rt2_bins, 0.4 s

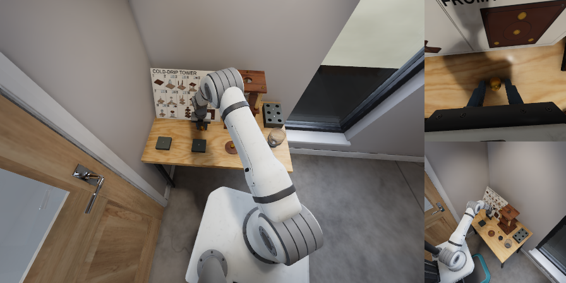R 550 394 19, 0 0 -100, 19 -98 0, 39. Camera -11 169 844, 50 14 -85, 27 -96 0

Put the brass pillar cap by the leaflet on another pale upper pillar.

0 128 128 128 128 128 128 213
